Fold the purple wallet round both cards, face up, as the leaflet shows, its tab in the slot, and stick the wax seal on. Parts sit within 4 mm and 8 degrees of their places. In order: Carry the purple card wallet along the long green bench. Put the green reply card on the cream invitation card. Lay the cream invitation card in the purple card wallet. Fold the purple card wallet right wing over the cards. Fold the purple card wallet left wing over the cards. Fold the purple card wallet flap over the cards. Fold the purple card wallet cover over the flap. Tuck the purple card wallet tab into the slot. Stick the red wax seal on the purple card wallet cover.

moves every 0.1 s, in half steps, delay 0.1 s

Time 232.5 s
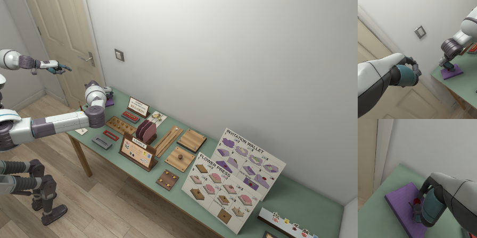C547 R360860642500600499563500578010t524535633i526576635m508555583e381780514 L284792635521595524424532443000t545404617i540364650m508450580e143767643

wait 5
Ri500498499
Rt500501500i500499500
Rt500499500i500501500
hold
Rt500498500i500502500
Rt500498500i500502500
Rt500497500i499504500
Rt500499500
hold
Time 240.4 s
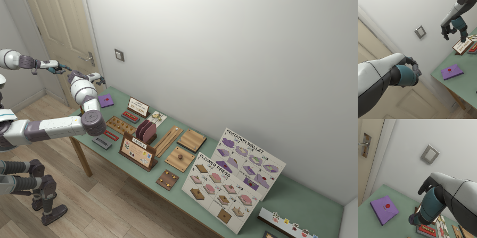C547 R361798609516597521558474577049t521511653i521605654m508554593e393753475 L284792635522595524424532443000t545404617i540364650m508450580e143767643

R505482415504498496500
R504486432504500496500
R502496453503500497500
R502496470
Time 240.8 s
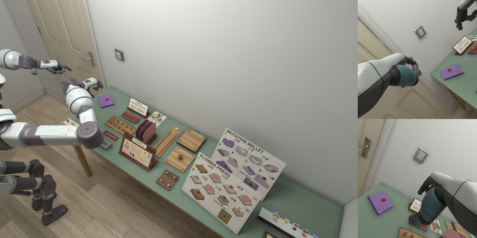C547 R361793590519595526556468576049t521511653i521605654m508554593e394753454 L284792635522595524424532443000t545404617i540364650m508450580e143767643

R502498487
R500500497500500500500
hold
hold
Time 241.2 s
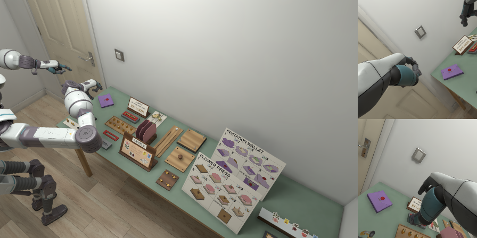C547 R362793587520594527556466576049t521511653i521605654m508554593e393754450 L284792636521595524424532443000t545404617i540364650m508450580e143767643

hold
hold
hold
hold
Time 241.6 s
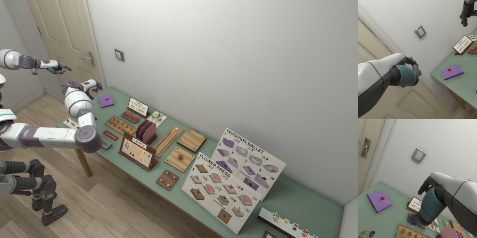C547 R362793587520594527556466576049t521511653i521605654m508554593e393754449 L284792635521595524424532443000t545404617i540364650m508450580e144767643

hold
hold
hold
hold
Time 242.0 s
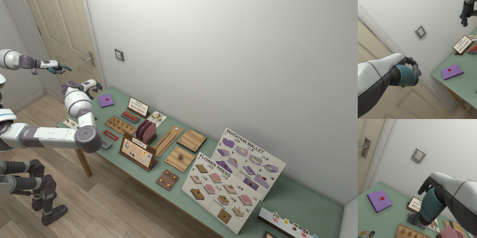C547 R362793587520594527556467576049t521511653i521605654m508554593e393754450 L284792636521595524424532443000t545404617i540364650m508450580e144767643

done
